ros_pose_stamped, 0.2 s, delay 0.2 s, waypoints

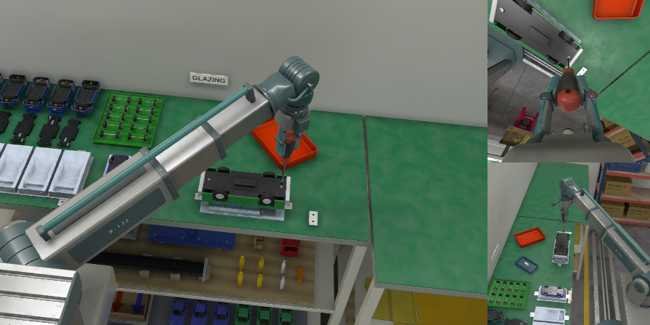R 496 -494 238, 0 0 -100, 62 -79 0, 28. Base. Camera -562 -425 1337, 67 2 -74, 9 -99 5
pose: {position: {x: 0.4962, y: -0.4940, z: 0.2381}, orientation: {x: -0.946, y: -0.325, z: 0.001, w: 0.002}}
gripper: {position: 0.0284}
base: {forward: 0.0000, left: 0.0000, turn_left: 0.000}

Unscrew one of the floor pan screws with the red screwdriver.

pose: {position: {x: 0.4951, y: -0.4967, z: 0.2380}, orientation: {x: -0.981, y: 0.193, z: 0.000, w: 0.002}}
gripper: {position: 0.0235}
base: {forward: -0.0001, left: -0.0003, turn_left: 0.000}
